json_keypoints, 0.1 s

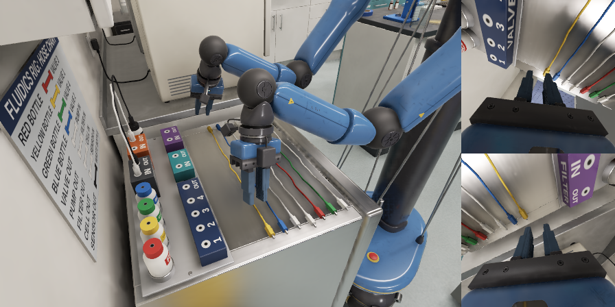R 643 -226 87, 16 -36 -92, 96 -17 23, 23. L 642 189 85, 18 34 -92, -96 -14 -24, 23. Base. Camera 803 557 517, -23 -75 -62, -94 35 -7
{"right": {"points": [623.8, -182.8, 197.8, 621.9, -222.1, 82.4, 663.5, -229.6, 92.4]}, "left": {"points": [620.8, 148.4, 196.2, 621.4, 186.2, 80.3, 663.1, 192.3, 90.6]}, "base": [0.0, 0.0, 0.000]}

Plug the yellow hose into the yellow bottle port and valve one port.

{"right": {"points": [621.1, -166.5, 177.8, 612.4, -219.0, 68.1, 655.0, -222.6, 75.0]}, "left": {"points": [618.4, 154.1, 177.4, 610.9, 205.7, 67.2, 653.7, 208.6, 74.2]}, "base": [0.1, 0.1, 0.000]}
